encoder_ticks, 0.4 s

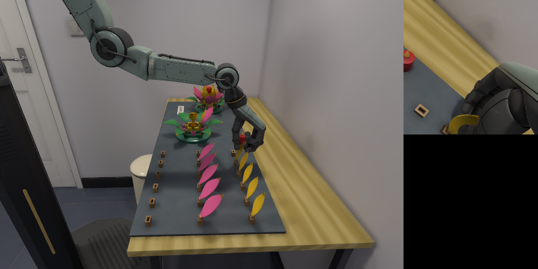R joints 42 18 65 -1 -58 -8, 508 -371 89, -21 6 -98, 80 -57 -21, 17, tips 19 38 149, 31 74 150, 8 74 150, -13 49 79. Torso joints 840. Base. Camera -52 -815 509, 56 68 -47, 77 -64 0
2526,2251,2789,2041,1392,1956,17,19,38,149,31,74,150,8,74,150,-13,49,79,840,0,0,2048

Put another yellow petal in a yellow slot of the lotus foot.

2526,2251,2786,2040,1394,1956,9,19,43,149,31,69,150,8,70,150,-13,49,79,840,0,0,2048
